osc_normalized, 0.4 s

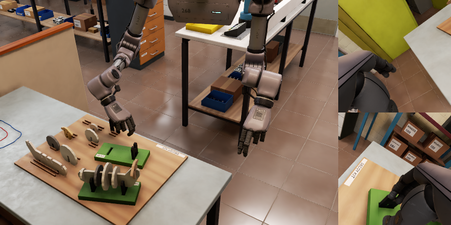R 352 -263 131, 0 9 -100, 46 88 8, 30, tips 15 24 125, 22 69 125, 5 69 125, -11 40 66, -27 38 59. L 444 240 231, 5 -1 -100, -96 26 -5, 96, tips 15 12 123, 26 -105 124, 5 -106 125, -11 -40 66, -27 -38 60. Base. Camera 1378 227 983, -79 -23 -56, -26 96 -3

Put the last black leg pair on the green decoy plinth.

[-0.188, -0.188, -0.019, -0.028, -0.003, -0.462, 0.38, 0.000, 0.000, 0.000, 0.000, 0.000, 0.000, 0.000, 0.000, 0.000, 0.000, 0.000, 0.000, 0.000, 0.000, 0.000, 0.000, 0.000, 0.000, 0.000, 0.000, 0.000, -1.00, 0.000, 0.000, 0.000, 0.000, 0.000, 0.000, 0.000, 0.000, 0.000, 0.000, 0.000, 0.000, 0.000, 0.000, 0.000, 0.000, 0.000, 0.000]
